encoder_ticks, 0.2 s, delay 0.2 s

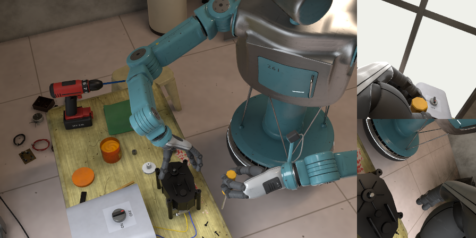R joints 91 40 -58 83 99 -89 -113, 639 -189 205, 39 19 -90, -76 62 -20, 96, tips 15 -12 123, 21 105 124, 4 106 126. L joints 100 26 -58 77 97 -47 42, 720 -9 392, -24 -84 -49, -96 28 0, 15, tips 16 -31 124, 21 -58 125, 4 -63 125. Torso joints 18. Camera 1331 166 1314, -59 -30 -75, -42 90 -3
3082,2500,1390,2987,3173,1032,766,96,15,-12,123,21,105,124,4,106,126,3185,2346,1390,2926,3151,1509,2527,15,16,-31,124,21,-58,125,4,-63,125,18

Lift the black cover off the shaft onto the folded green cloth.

3114,2391,1338,2778,3182,928,821,96,15,-12,123,22,106,124,4,106,125,3185,2344,1391,2922,3154,1507,2523,0,20,-56,114,20,-42,118,4,-53,121,18
